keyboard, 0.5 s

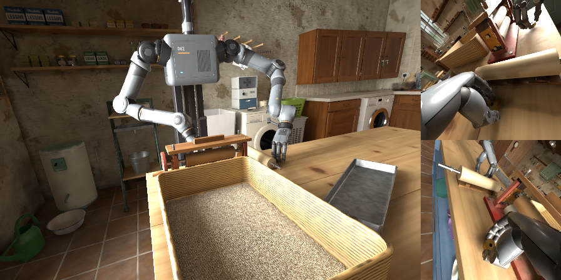R -50 341 816, -2 100 -3, 88 0 -48, 24, tips 16 27 123, 25 66 125, 6 69 125, -14 62 121. L 293 344 837, -1 100 0, 50 1 87, 24, tips 17 -24 123, 25 -66 125, 6 -64 125, -14 -58 121. Base. Camera 1163, -2 28 96, 100 6 0

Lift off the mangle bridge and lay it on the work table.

R> r53 w1 z18 thumb 0 -9 1 index 1 9 0 middle 0 7 0 ring -1 12 0 L> r54 z19 thumb 0 7 0 index 1 -10 -1 middle 0 -11 0 ring -2 -16 0
